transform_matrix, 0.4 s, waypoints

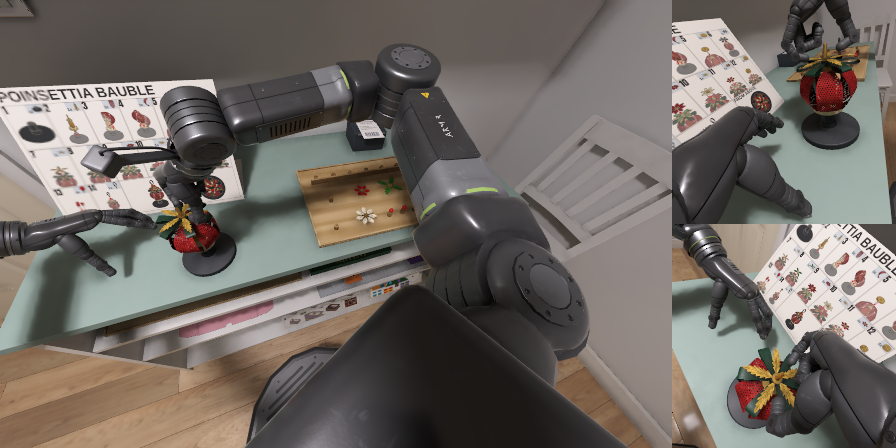R 487 -42 947, -11 21 -97, 98 16 -7, 29, tips 16 16 107, 16 77 108, 6 43 74, -10 40 66, -21 39 59. L 563 85 861, -37 -39 -84, -31 91 -29, 96, tips 15 12 123, 21 -106 124, 4 -106 125, -13 -107 122, -28 -104 102. Base. Head -43 49. Camera 100 -53 1308, 40 -44 -80, -67 -74 7
right matrix: -0.140 0.984 -0.108 0.487 0.964 0.160 0.212 -0.042 0.226 -0.074 -0.971 0.947; gripper: 0.029; thumb: 0.016 0.016 0.107; index: 0.016 0.077 0.108; middle: 0.006 0.043 0.074; ring: -0.010 0.040 0.066; little: -0.021 0.039 0.059
left matrix: -0.879 -0.306 -0.365 0.563 -0.154 0.907 -0.391 0.085 0.451 -0.288 -0.845 0.861; gripper: 0.096; thumb: 0.015 0.012 0.123; index: 0.021 -0.106 0.124; middle: 0.004 -0.106 0.125; ring: -0.013 -0.107 0.122; little: -0.028 -0.104 0.102
base: 0.000 0.000 0.000
head: -0.742 0.855

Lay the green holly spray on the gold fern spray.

right matrix: -0.139 0.984 -0.108 0.486 0.964 0.159 0.211 -0.042 0.225 -0.075 -0.971 0.957; middle: 0.006 0.043 0.073
left matrix: -0.879 -0.306 -0.365 0.563 -0.154 0.908 -0.390 0.085 0.451 -0.287 -0.845 0.861
